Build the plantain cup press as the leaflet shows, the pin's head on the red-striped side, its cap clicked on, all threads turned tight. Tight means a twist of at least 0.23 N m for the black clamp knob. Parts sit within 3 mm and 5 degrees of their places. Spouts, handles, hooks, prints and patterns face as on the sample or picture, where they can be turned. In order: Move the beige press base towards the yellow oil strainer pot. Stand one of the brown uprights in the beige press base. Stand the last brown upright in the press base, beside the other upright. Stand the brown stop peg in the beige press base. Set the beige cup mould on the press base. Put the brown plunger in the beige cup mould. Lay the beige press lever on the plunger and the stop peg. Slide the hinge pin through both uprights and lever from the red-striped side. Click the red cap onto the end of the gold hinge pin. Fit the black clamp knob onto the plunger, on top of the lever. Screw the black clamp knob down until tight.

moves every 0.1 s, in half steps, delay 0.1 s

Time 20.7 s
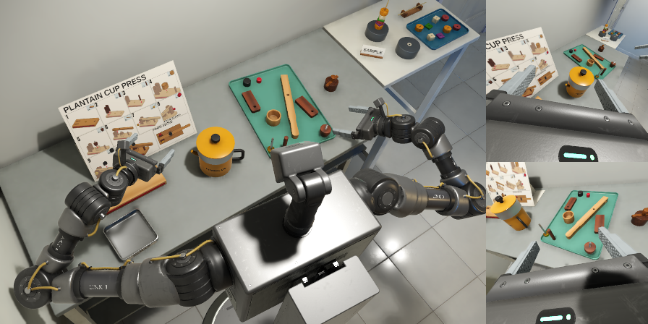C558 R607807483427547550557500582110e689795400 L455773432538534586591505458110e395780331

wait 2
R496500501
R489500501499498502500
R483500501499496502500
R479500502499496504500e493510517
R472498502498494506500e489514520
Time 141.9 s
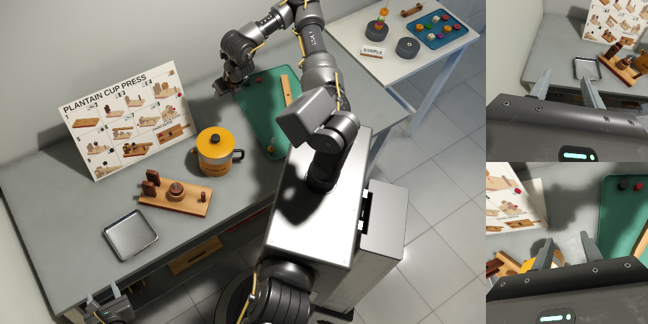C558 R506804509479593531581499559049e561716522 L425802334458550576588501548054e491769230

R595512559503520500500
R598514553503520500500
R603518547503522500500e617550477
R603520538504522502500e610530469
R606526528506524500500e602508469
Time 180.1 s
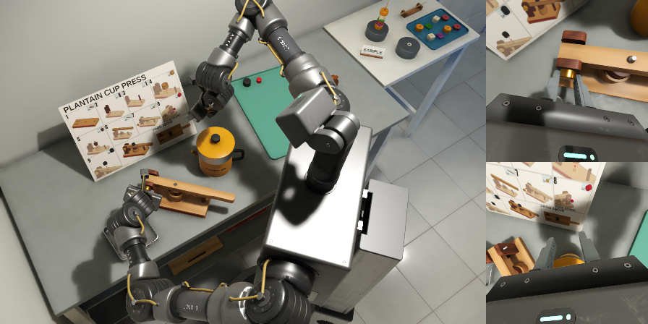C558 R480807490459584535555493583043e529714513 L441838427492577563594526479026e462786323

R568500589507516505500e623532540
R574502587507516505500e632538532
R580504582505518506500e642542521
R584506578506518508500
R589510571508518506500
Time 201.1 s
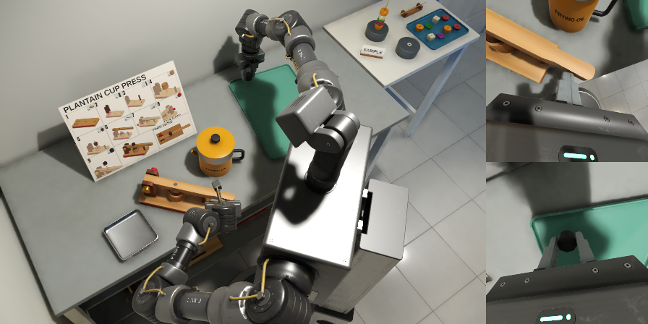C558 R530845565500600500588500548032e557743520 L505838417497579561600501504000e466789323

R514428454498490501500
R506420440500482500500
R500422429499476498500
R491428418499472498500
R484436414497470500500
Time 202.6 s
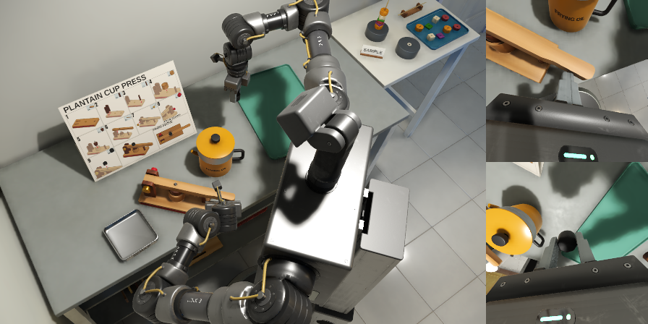C558 R513806503500600500531500595032e570725522 L505838417497579561600501504000e466789322

R444488403500464500500e397450487
R445492405498464501500e393448476
R444496403498464501500e389458468
R444498406499464498500
R444502406499464498500
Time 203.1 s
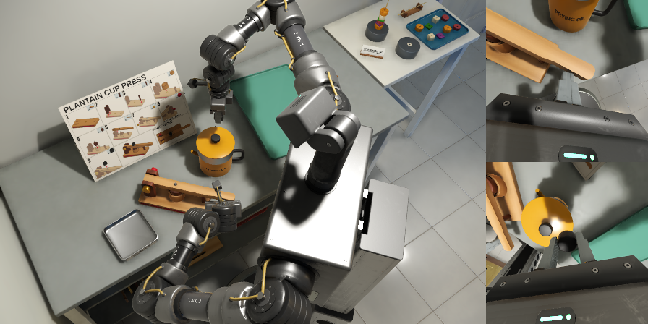C558 R499804478500600500499500600032e543714518 L505838417497579561600501504000e466789323

R444506406498464501500
R444512406498466501500
R445516408500464500500e397502435
R444522409500464500500e401506427
R443530412498466501500e414516429
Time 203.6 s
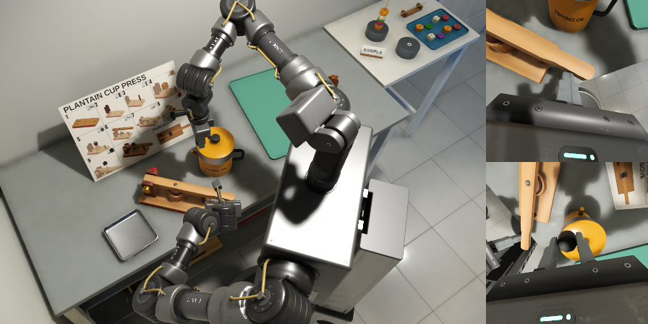C558 R484806454501600500467500594032e514713503 L505837417497579561600501504000e466789323

R443540417498466501500
R443548427498468501500
R448558442500474500500
R454560455501480502500
R466556469500488503500
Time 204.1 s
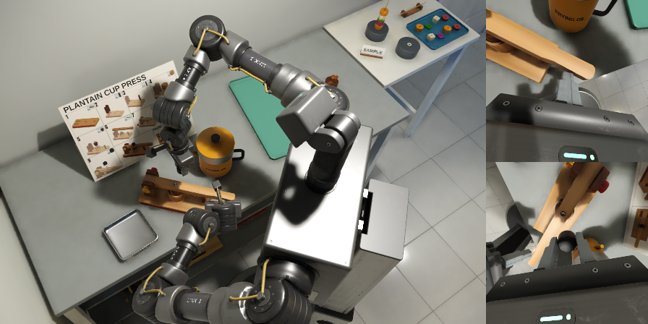C558 R470819435501600500443501582032e494721485 L505838417497579561600501504000e466789322

R477548483
R488534495
R494520500500500500500
R498508501
hold
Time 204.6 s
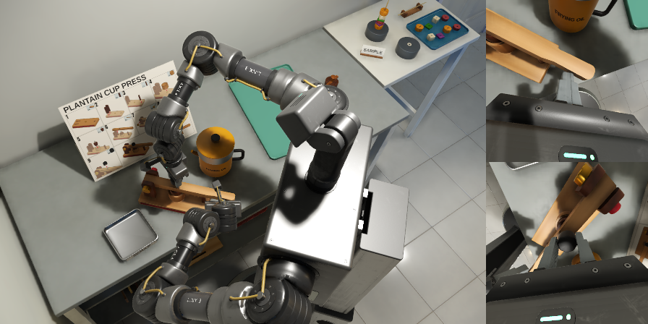C558 R465828432500600500439500580032e490729479 L505838417497579561600501504000e466789322

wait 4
R501498502
hold
hold
hold
R499504498
R499506498
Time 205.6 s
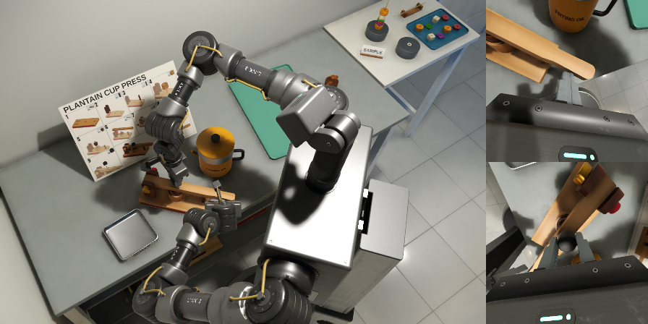C558 R465828432500600500439500580032e490729479 L505838417497579561600501504000e466789322

R499510496
R499512496
R500512497
R500510500
R500508500
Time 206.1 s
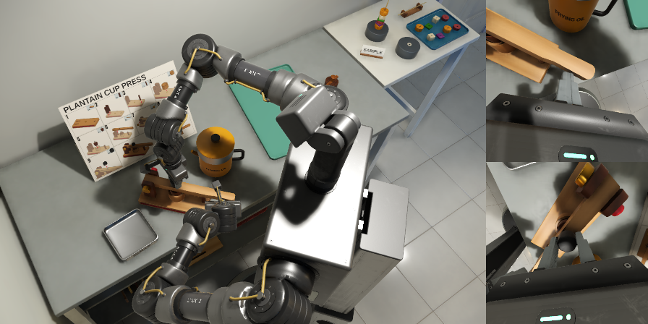C558 R465831431500600500440500580032e490731478 L505838417497579561600501504000e466789322

R500506500
hold
hold
R500508500500516500500
R500508500500536500500
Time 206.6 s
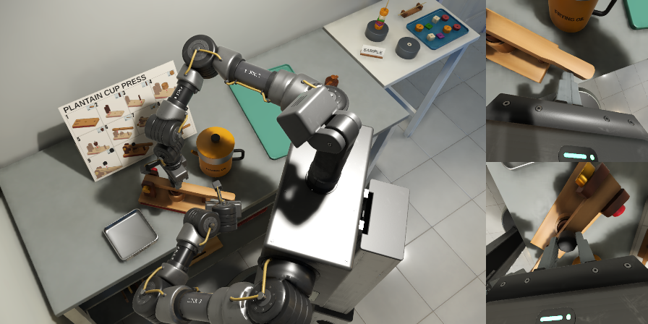C558 R465831431500600500440500580032e490731478 L505837417497579561600501504000e466789322

R500508500498568501500
R500508500498596501500
R500508500498610501500
R499508498498614501500
R499508498497614500500
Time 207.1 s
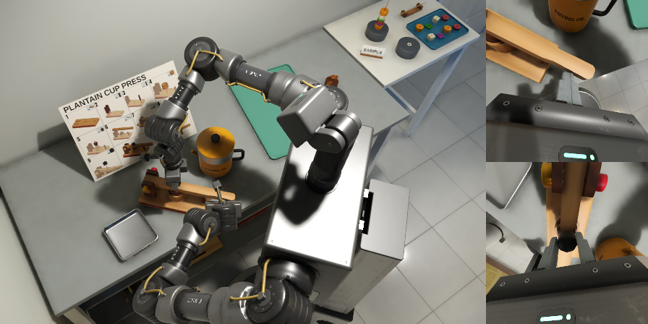C558 R465831432500600500499500600032e491735479 L505838417497579561600501504000e466789322

R500508497497616500500e501506502
R500508500500616500500
R500506500500614500500e503508503
R499506498498614501500e500500500
R499506498498616501500
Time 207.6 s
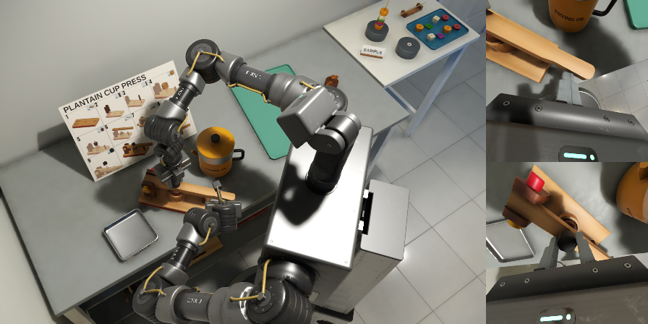C558 R465831432500600500584500554032e491738480 L505837417497579561600501504000e466789323

R499506498498616501500e502512499
R499506498498614501500e500500500
R499506498498616501500
R499506498498616501500e503506503
R499506498498616501500e499498498
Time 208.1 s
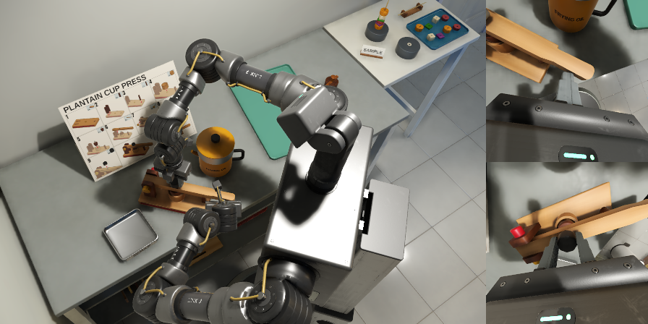C558 R465831432500600501590501457032e491737480 L505837417497579561600501504000e466789323

R497506500498616501500
R497506500498616501500e503512500
R497506500498612501500
R497506500498592501500
R498506501498570501514
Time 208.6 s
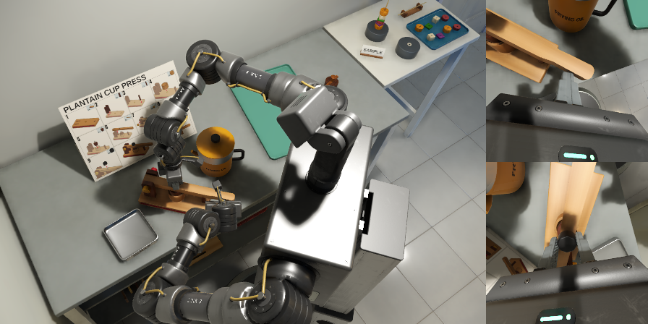C558 R465831431500600500512500401032e492739480 L505837417497579561600501504000e466789322

R498502501500538500500e499500498
R498500501500514500500
R499498498e496486498
hold
hold
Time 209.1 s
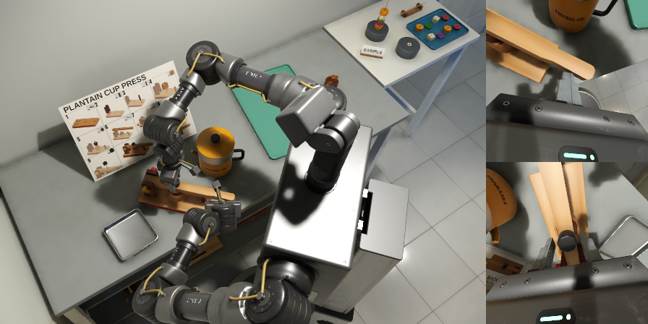C558 R465832431500600500479500402046e492739480 L504838417497579561600501504000e466789322

hold
hold
hold
hold
R500500500500486500500
R500500500500466500500
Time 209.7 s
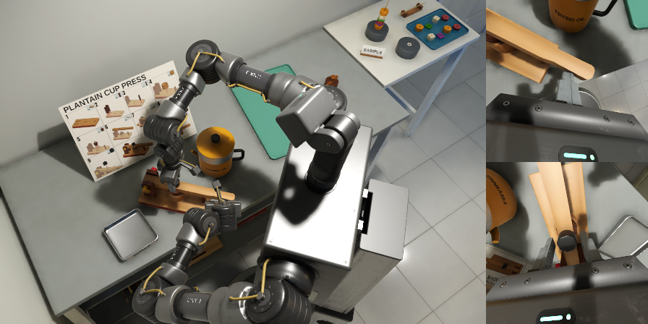C558 R465831431500600500480500402046e492738480 L505837417497579561600501504000e466789323

R498500501500432500500
R500500500500404500500
R500498500500388500500e495478497
R500498500500384500500
R500500500500384500500
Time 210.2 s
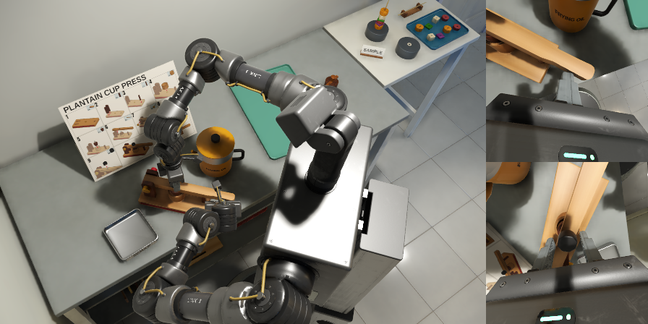C558 R465831432500600500543500410046e491736479 L505838417497579561600501504000e466789323

R500500500500384500500e491476489
R500500500500384500500
R500498500500384500500
R502500499500384500500
R500500500500384500500e494476490
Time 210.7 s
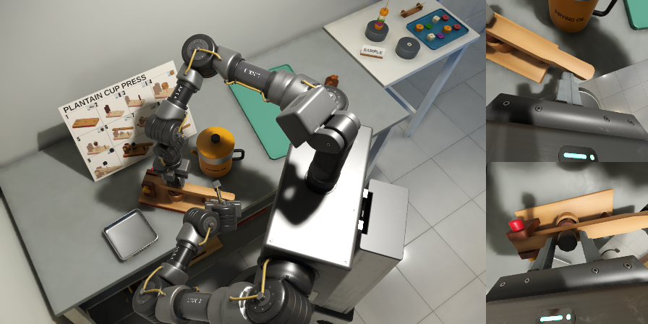C558 R465831432500600500600500490046e489730478 L505837417497579561600501504000e466789323

R500500500500384500500
R500500500500386500500
R502500499500386500500
R502500499500386500500
R500498500498386501500e500494500
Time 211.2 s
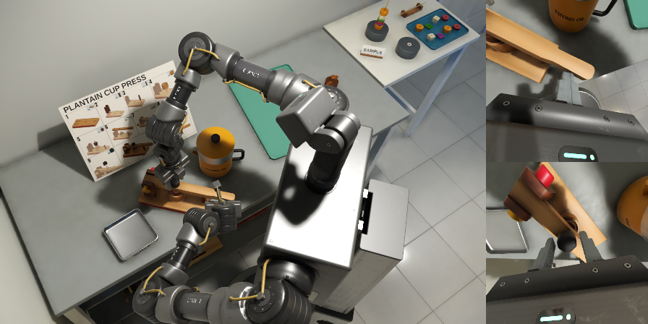C558 R465831432501600500559500581046e488725475 L505838417497579561600501504000e466789323

R501498502500384500500
R501500502500384500500e501504504
R500500500500384500500
R500500500500384500500e501504504
R500500500500384500500
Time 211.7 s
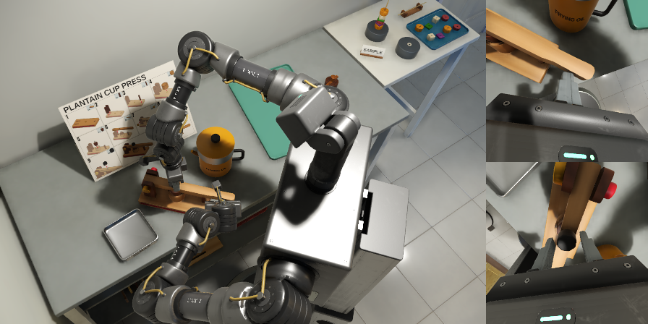C558 R465831432500600500462500592046e487724474 L505837417497579561600501504000e466789323

R500500500500384500500e500502500
R500500500500384500500e500504500
R502500499500384500500
R500500500500384500500e500498503
R500500500500384500500e501502504
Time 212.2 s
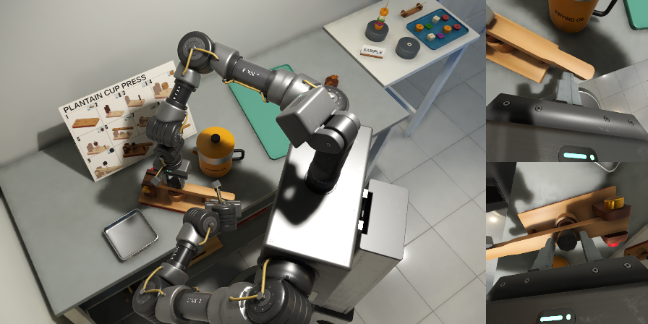C558 R465831432500600500401500515046e487724474 L505837417497579561600501504000e466789323

R500500500500388500500
R500500500500398500500
R499498498500416500500
R500500500500452500500
hold
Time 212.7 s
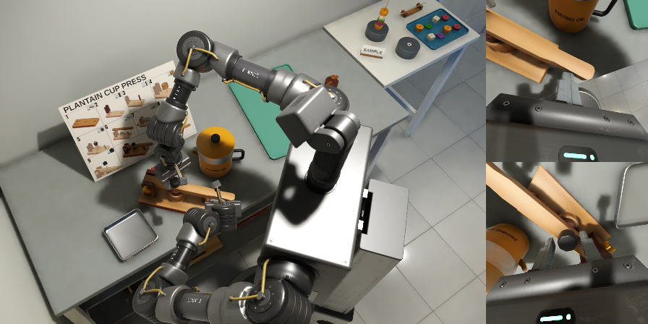C558 R465831432500600500429500429046e487722473 L505838417497579561600501504000e466789323

hold
R500500500502500499460
R500498500502500499460
R500498500500500500460
R500500500500500500461
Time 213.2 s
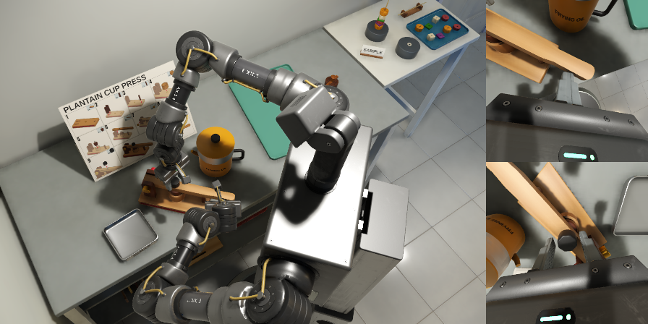C558 R465831432500600501435501424039e486722473 L505838417497579561600501504000e466789323

hold
hold
R500500500500504500500
R500504500500516500500
R500508500498534501500
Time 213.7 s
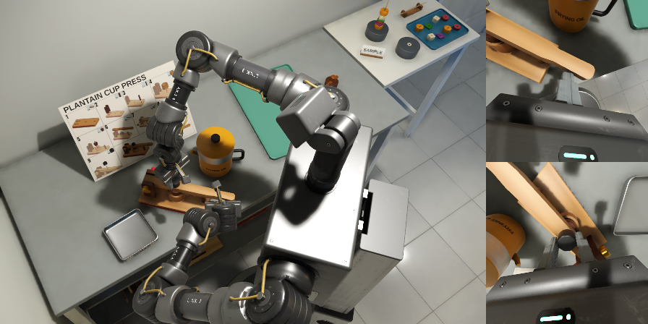C558 R465831432500600501434501425032e486722473 L505838417497579561600501504000e466789323

R502508499498566501500
R500508500500592500500
R500508500500606500500
R500508500498612501500e505524512
R500508500498610501500
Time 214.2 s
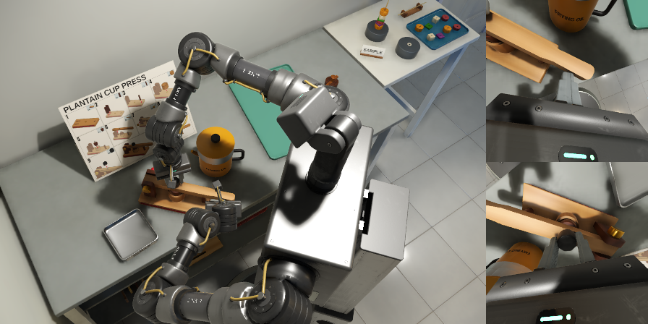C558 R465831432500600501403501477032e488726475 L505837417497579561600501504000e466789323

R500508500500610500500
R500508500500610500500
R500508500500612500500
R500508500500610500500
R500508500500610500500
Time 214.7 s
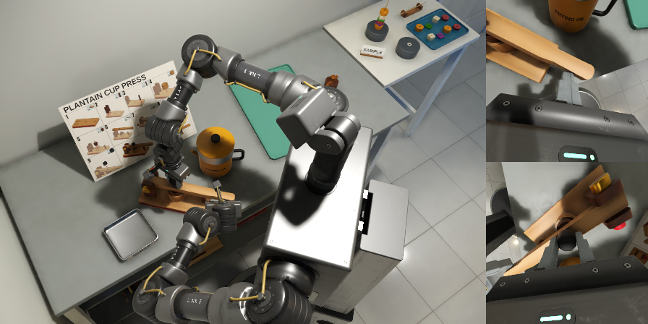C558 R465831431501600500427501568032e489731478 L505837417497579561600501504000e466790323

R500508500501610502500e506518508
R500508503500612500500
R500508503500612500500
R500508503500612500500
R501508502502610499500
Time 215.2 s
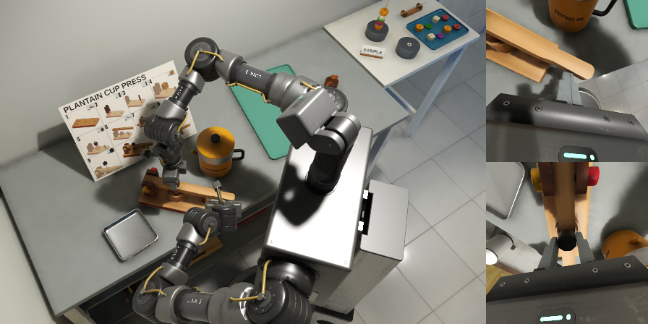C558 R465831431500600499515501599032e491736480 L505837417497579561600501504000e466790323

R501508502502612499500e498504494
R501508502502612499500e497494497
R501506502502612499500e499506496
R501506502502610499500e499500498
R501506502499610498500
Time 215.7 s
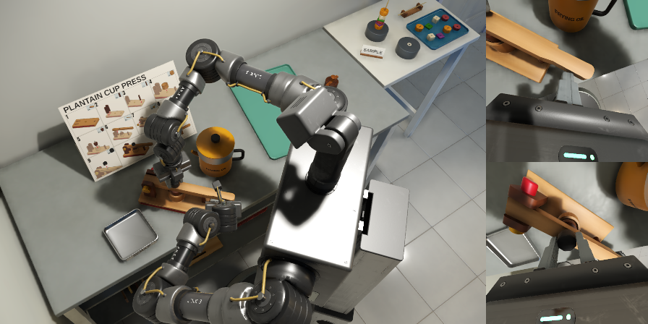C558 R465831431499600500591501542032e492738480 L505837417497579561600501504000e466789323

R501506502499612498500e501506502
R501506502500610500500e497496497
R501506502502610499500
R500506500500610497500e500512497
R500506500499612498500e499498498
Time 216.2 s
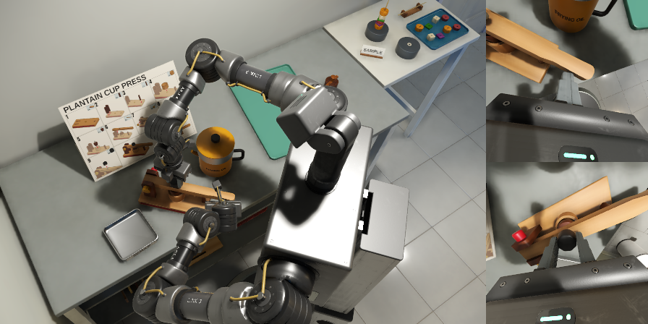C558 R465831431499600500586501449032e491737480 L505837417497579561600501504000e466789323

R501506502499612498500
R502506499500610500500e502512499
R502506499500606500500
R502506499500590500500
R500506500497566500514
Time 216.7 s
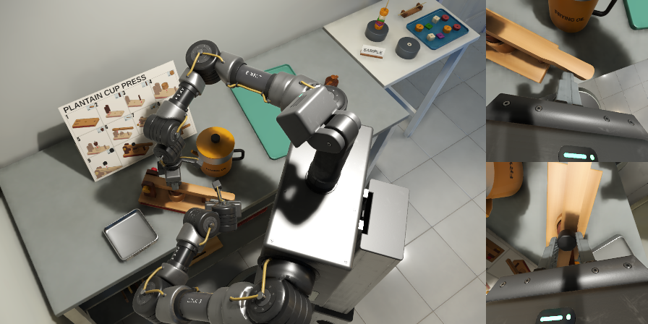C558 R465832432500600501506501400032e492739480 L505837417497579561600501504000e466789322

R500504500497536500500
R500500500
R500500500500504500500e498492501
hold
hold
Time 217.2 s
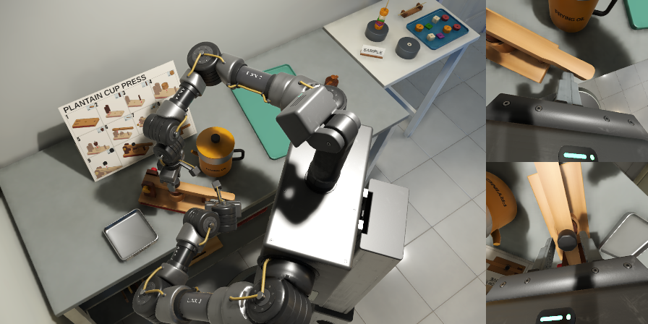C558 R465832432500600500475500403046e492740480 L505838417497579561600501504000e466789322

hold
hold
hold
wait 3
R500500497
hold
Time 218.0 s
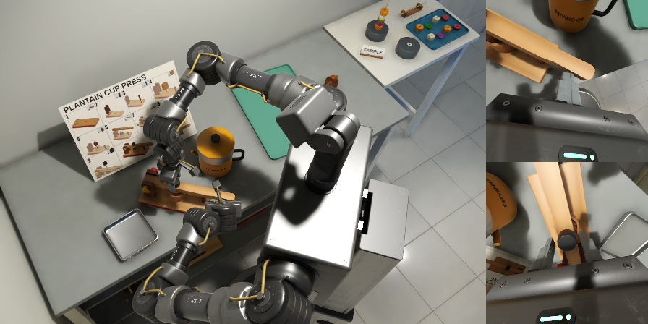C558 R465832432500600500475500403046e492740480 L505837417497579561600501504000e466789323

hold
hold
R500500500500484500500
R500500500500464500500
R500500500500432500500
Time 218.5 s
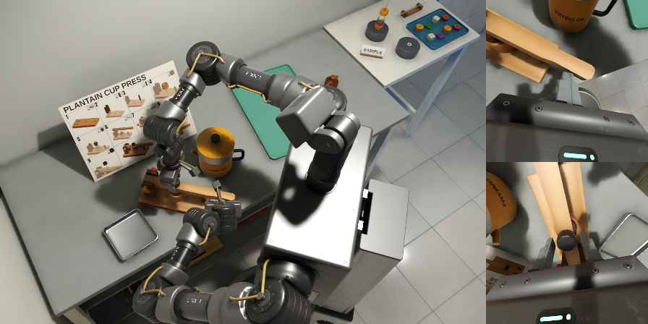C558 R465832431500600500479500402046e492740480 L505838417497579561600501504000e466789323

R502500499500402500500
R502500499500388500500e495478497
R500500500500386500500
R500498500500384500500
R500500500500382500500
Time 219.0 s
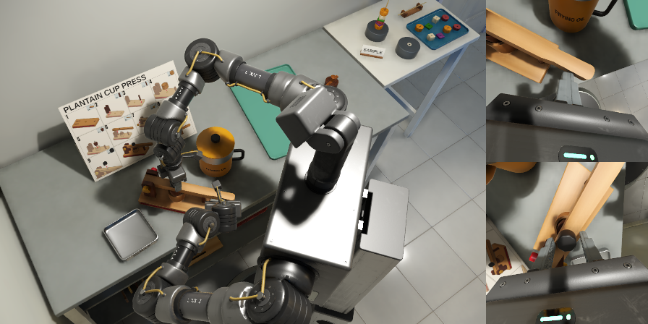C558 R465832431500600500557500418046e491736479 L505837417497579561600501504000e466789323

R500498500500382500500e492478491
R501500502500384500500
R500500500500382500500
R500500500500382500500e492476491
R500498500500384500500
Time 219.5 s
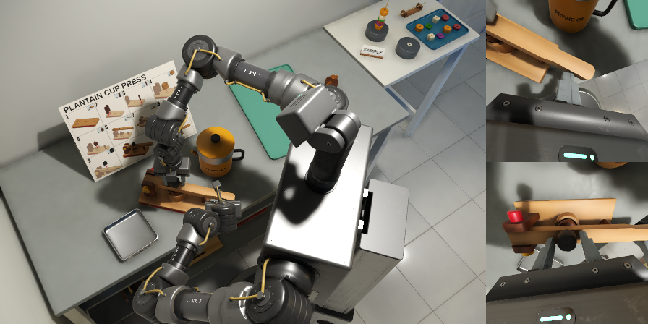C558 R465832431500600500600500508046e490731478 L505838417497579561600501504000e466789322

R500498500500384500500
R500500500500384500500e491478487
R500500500500384500500
R502500499500384500500e495488494
R502500499500384500500
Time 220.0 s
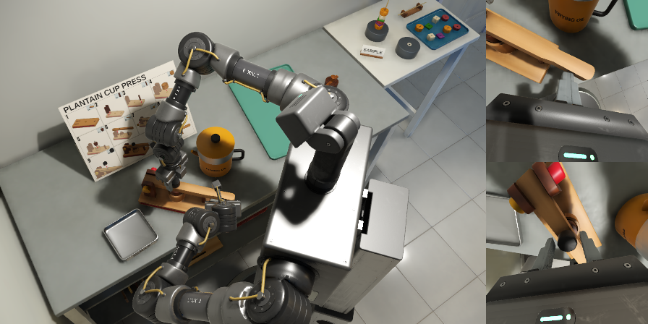C558 R465832431500600500544500590046e487725475 L505837417497579561600501504000e466789323

R500500500500384500500e498498501
R500500500498384501500e502504506
R500500500500386500500
R501500502500384500500e500502500
R499498498500384500500
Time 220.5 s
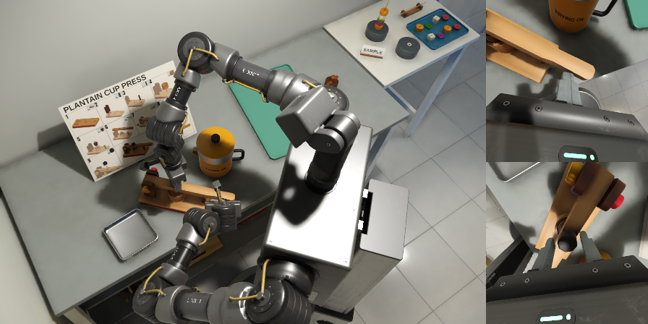C558 R465832431500600500444500583046e487724474 L505838417497579561600501504000e466789322

R502500499500384500500e500502500
R500500500500382500500e501506504
R500500500500384500500
R498500501500384500500e500502503
R500500500500386500500
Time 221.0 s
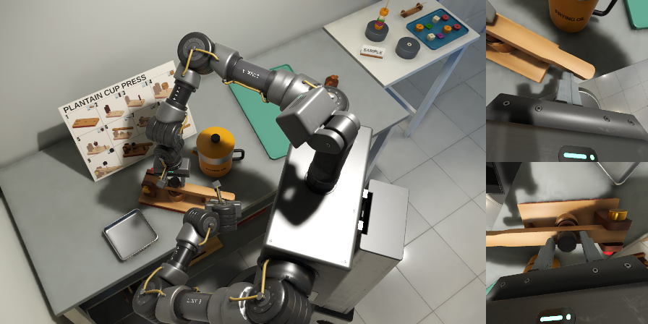C558 R465832431500600500400500494046e487724474 L505838417497579561600501504000e466790323

R502500499500398500500
R500498500500418500500
R500500500500452500500
R500500500500482500500
hold
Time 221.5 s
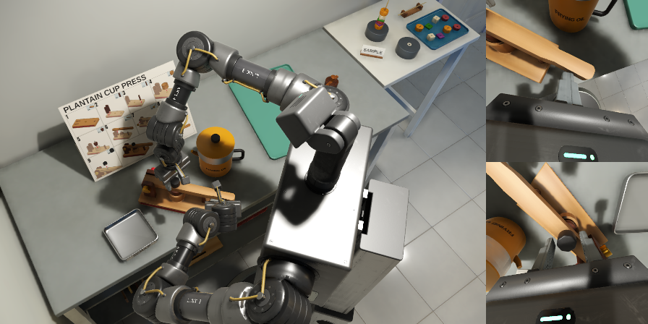C558 R465832431500600500433500425046e487723473 L505837417497579561600501504000e466789323

R500498500500500500460
R500500500500500500460
R500500500500500500460
R500500500500500500460
R500500500500500500490
